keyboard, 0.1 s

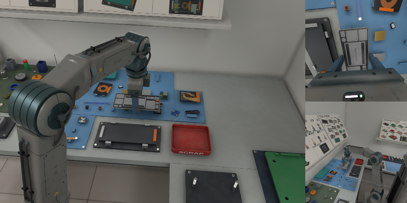R -38 618 681, 0 100 1, 7 -1 100, 77. Base. Camera 666, 2 67 74, 100 -3 0

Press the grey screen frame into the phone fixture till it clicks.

> a4 s21 x10
